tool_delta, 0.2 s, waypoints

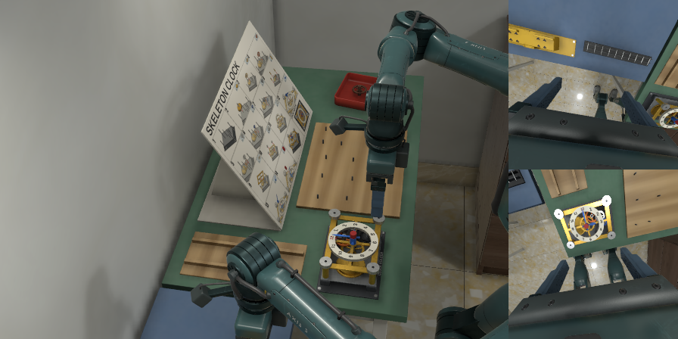R 174 935 935, 0 100 0, 22 0 98, 96. L -51 967 634, 0 100 0, 22 0 97, 110. Base. Camera 1139, -4 68 73, 100 7 0

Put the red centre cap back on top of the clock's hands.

R494501491500499500504 L500500500 B500500500
